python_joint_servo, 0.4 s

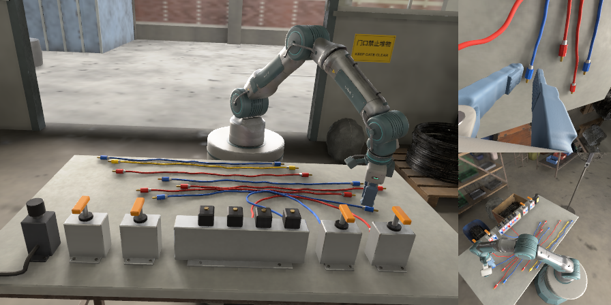R joints -29 42 80 13 68 -45, 532 338 852, -25 10 -96, -89 37 27, 22. Torso joints 62. Base. Camera 1417 -107 1369, -91 2 -40, 1 100 4
arm.servo_j([-0.506, 0.742, 1.392, 0.226, 1.187, -0.780])
arm.gripper.move(0.022)
torso.move(0.062)
base.move(0.000, 0.000, 0.000)

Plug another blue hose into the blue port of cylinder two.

arm.servo_j([-0.511, 0.752, 1.384, 0.230, 1.194, -0.793])
